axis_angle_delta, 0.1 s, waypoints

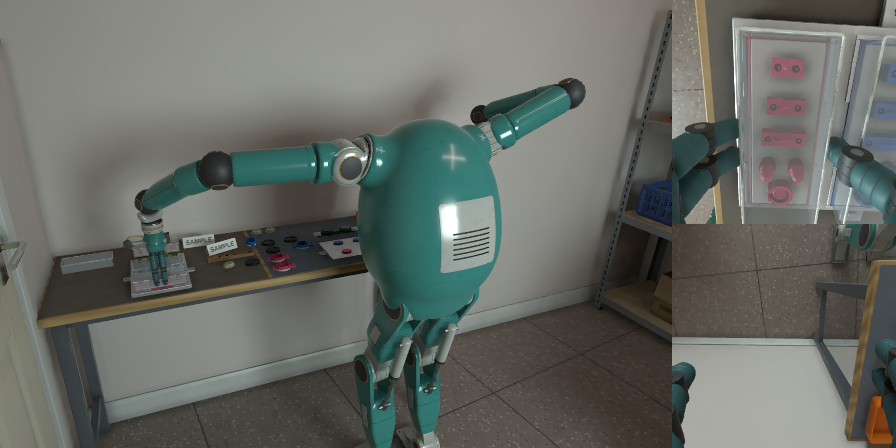R 251 -422 221, 0 -1 -100, 0 100 -1, 126, tips 0 -75 146, 12 74 147, -12 74 147. L 297 714 40, 1 -1 -100, 100 -6 1, 57, tips 0 37 145, 12 -37 146, -12 -37 146. Base. Camera -1058 795 722, 83 -41 -38, -44 -90 1

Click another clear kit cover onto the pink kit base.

right position: 0.0 0.0 -0.1; rotation: 1.00 -0.04 -0.08 0.6; index: 0.0 0.0 0.0; middle: 0.0 0.0 0.0
left position: -0.1 0.0 0.1; rotation: 0.98 0.00 0.22 0.1; gripper: 6.1; thumb: 0.0 0.1 0.0; index: 0.0 -0.2 0.0; middle: 0.0 -0.2 0.0
base: 0.0 0.1 0.0
